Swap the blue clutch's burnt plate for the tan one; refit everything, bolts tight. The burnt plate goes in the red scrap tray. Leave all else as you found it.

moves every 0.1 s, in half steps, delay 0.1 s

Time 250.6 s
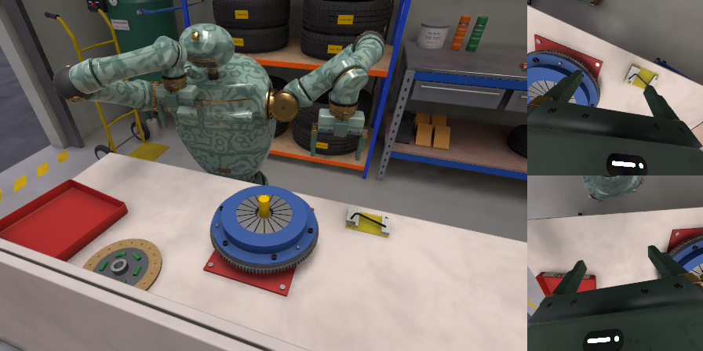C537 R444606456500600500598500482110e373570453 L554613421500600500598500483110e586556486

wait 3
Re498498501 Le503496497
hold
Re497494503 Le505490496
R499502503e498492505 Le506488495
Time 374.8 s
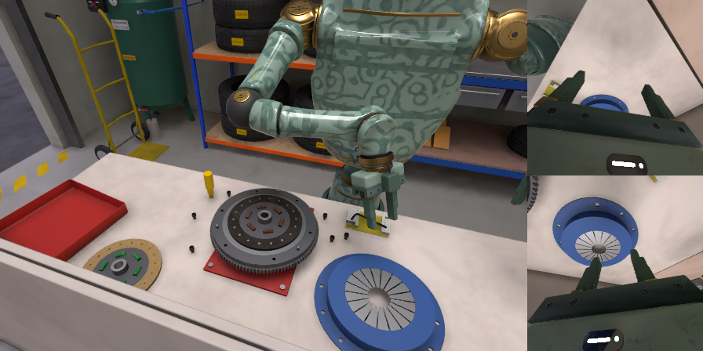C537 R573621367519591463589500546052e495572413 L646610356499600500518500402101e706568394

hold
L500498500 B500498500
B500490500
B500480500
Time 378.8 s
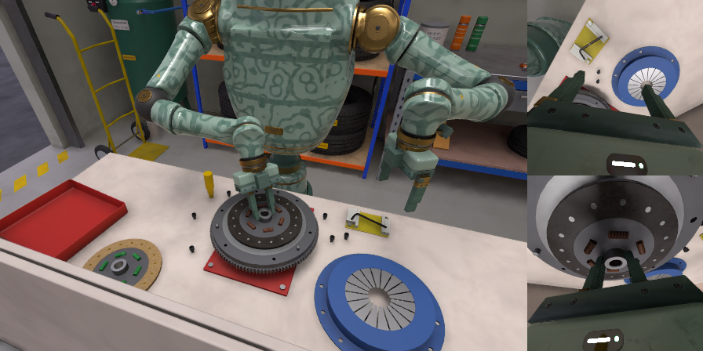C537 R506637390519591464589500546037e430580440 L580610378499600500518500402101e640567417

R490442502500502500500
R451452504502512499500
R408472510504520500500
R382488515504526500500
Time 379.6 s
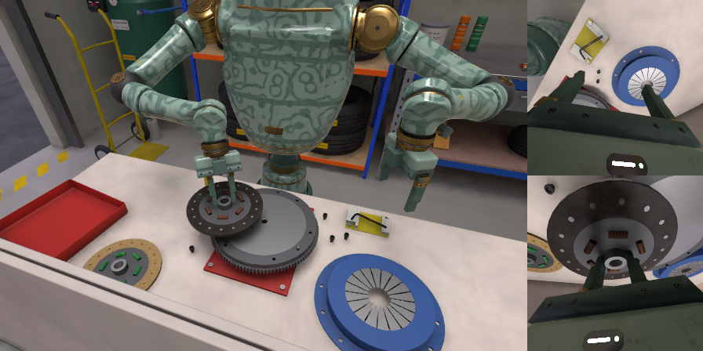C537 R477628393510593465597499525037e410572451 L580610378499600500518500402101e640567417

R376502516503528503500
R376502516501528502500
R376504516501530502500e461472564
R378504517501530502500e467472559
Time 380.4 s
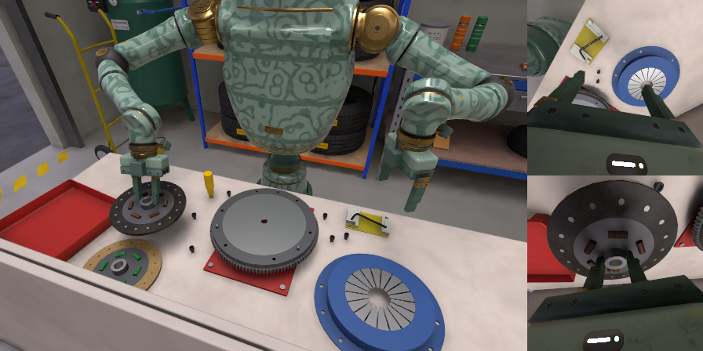C537 R424632398494594466598500483037e392562478 L580610378499600500518500402101e640567417

R377504518497528503500
R378504517497528503500
R379504519497528503500
R378504517495528504500
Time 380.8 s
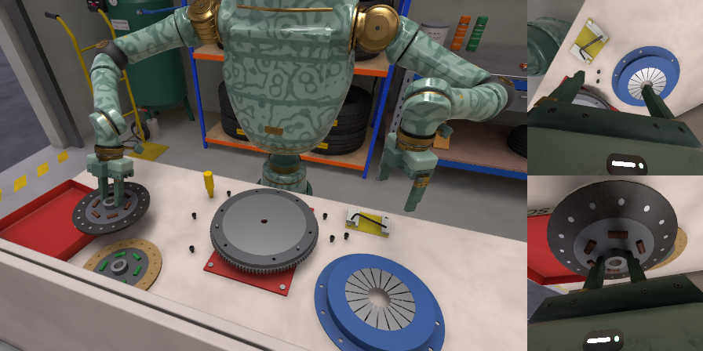C537 R398635400486594467593500463037e390560486 L580610378499600500518500402101e640567417

R378504517495528504500
R381504518495526504500
R387502516495526504500
R410500514496522502500
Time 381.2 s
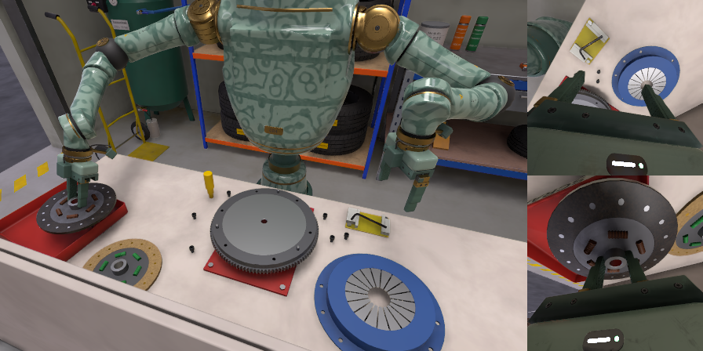C537 R372637403478592468583500445036e390559488 L580610378499600500518500402101e640567417

R437498511496514502500e499498487
R469494505497508503500
hold
hold
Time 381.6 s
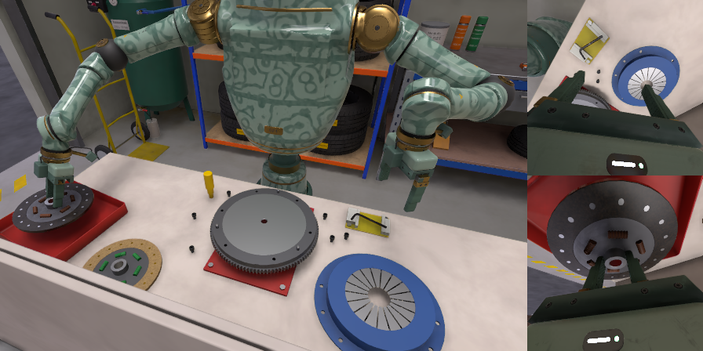C537 R357638405474591469576500435036e390559487 L580610378500600500518500402101e640567417

R504494498
R502494499
hold
hold
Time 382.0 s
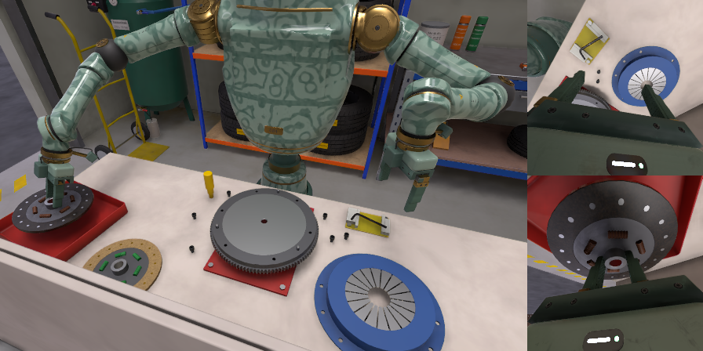C537 R357638404473591469576500435036e390560486 L580610378500600500518500402101e640567417

hold
R503492501
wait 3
R501512502
R501532502
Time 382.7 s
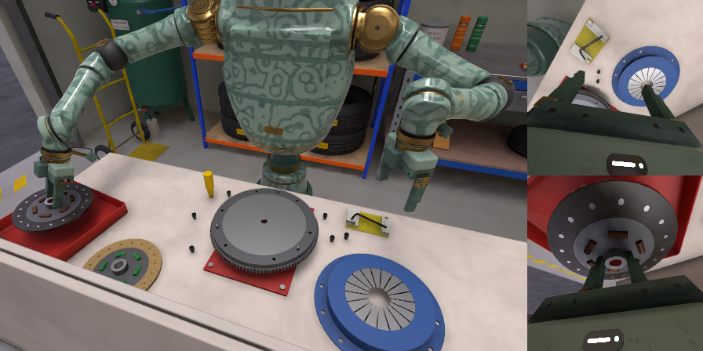C537 R357638404473591469576500435036e390559486 L580610378500600500518500402101e640567417

R502550504
R502554504
R502542504500498500500
R503524503
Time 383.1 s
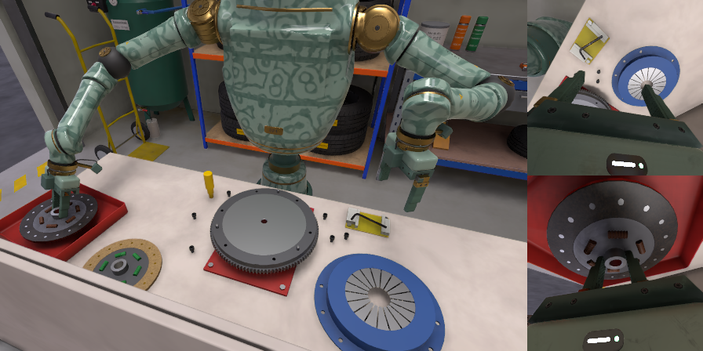C537 R357650405474591469576500435036e392564483 L580610378500600500518500402101e640567417

R503512501
R503508501
R501502502
R501500502500500500515
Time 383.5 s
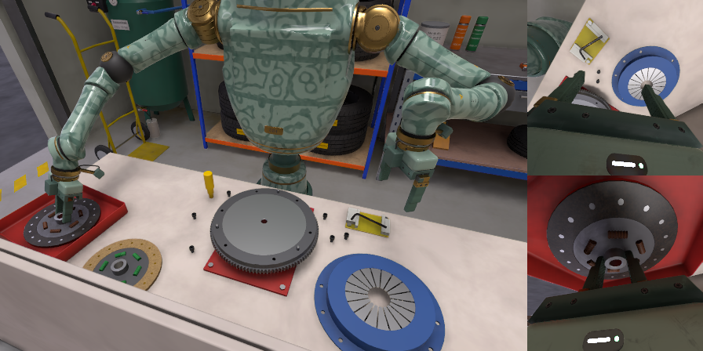C537 R357654404474591469576500435036e393567481 L580610378500600500518500402101e640567417

hold
hold
hold
R500498500
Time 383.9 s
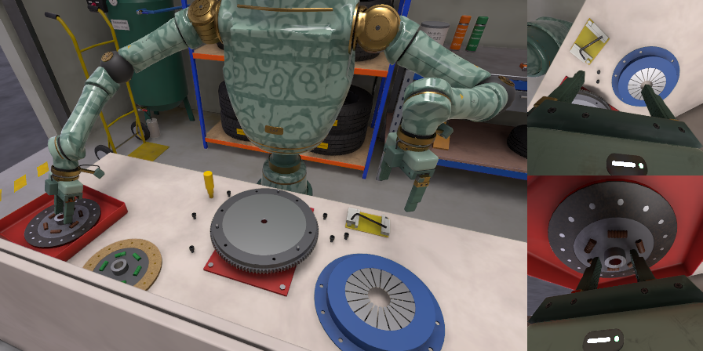C537 R357654405474591469576500435051e393567481 L580610378499600500518500402101e640567417

R500478500
R504456498
R518442487500496500500
R538442472500492500500
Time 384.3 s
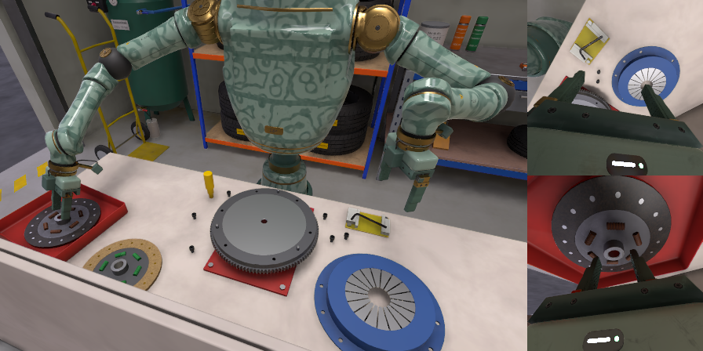C537 R358648404474591469577500436051e392565483 L580610378499600500518500402101e640567417

R561462451502484499500
R582488437502480499500
R591500429501478497500e513506455
R592500431501478497500
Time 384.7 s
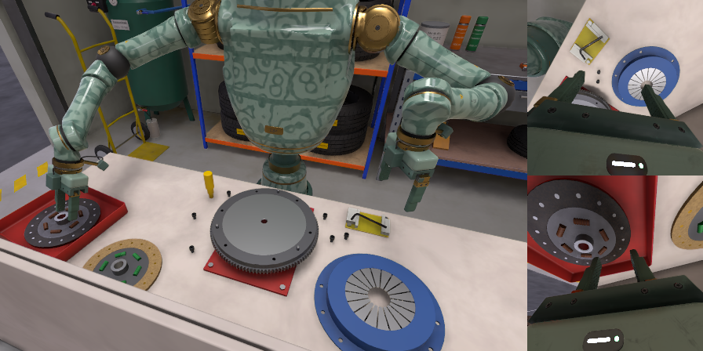C537 R372641394478592467584500446051e392563480 L580610378500600500518500402101e640567417

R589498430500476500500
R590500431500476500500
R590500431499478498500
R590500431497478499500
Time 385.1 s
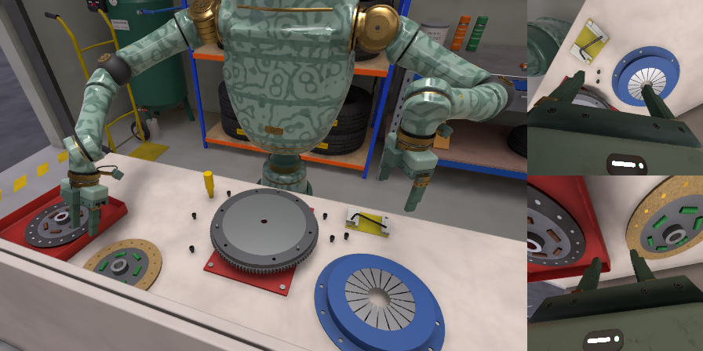C537 R392641379484592464592500461051e396566469 L580610378500600500518500402101e640567417

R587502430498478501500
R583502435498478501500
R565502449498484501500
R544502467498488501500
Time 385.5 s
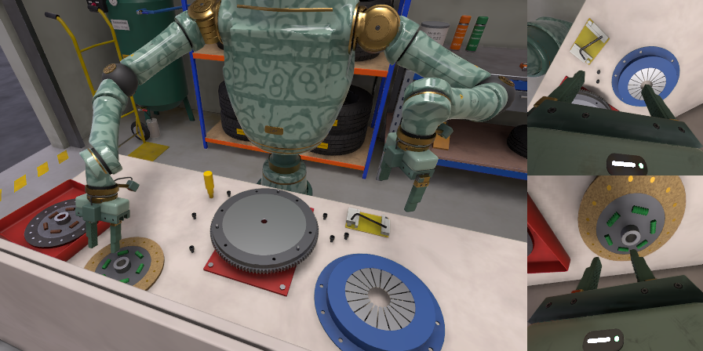C537 R410642365490592461597500476051e404569457 L580610378500600500518500402101e640567417

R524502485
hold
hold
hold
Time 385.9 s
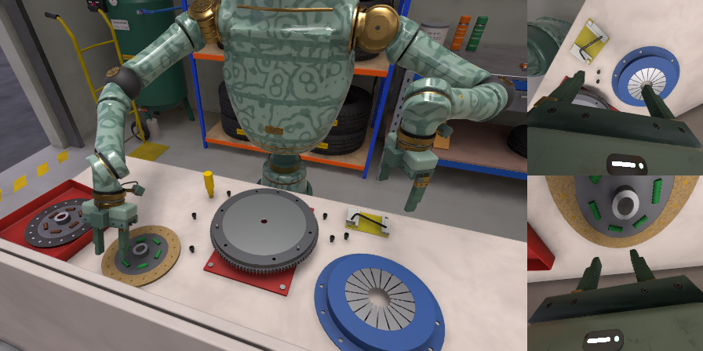C537 R414642362492591460598500479051e408571453 L580610378499600500518500402101e640567417

R500498500
R503498503
R518500520500498500500e488494512
R535504544500494500500
